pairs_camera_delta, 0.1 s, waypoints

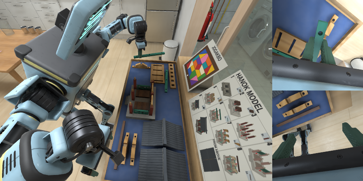R -117 223 437, 1 64 77, -28 74 -62, 110. L 29 -266 939, 1 64 76, -21 -75 63, 17. Base. Camera 1506, -1 -65 -76

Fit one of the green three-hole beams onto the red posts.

R: position x=+0 y=+0 z=-1 rotation rx=+0.8 ry=+0.2 rz=+0.4 | L: position x=-7 y=+36 z=-37 rotation rx=-0.3 ry=-6.4 rz=-7.1 grip=-17 | base forward=+0 left=+0 turn_left=-0.1
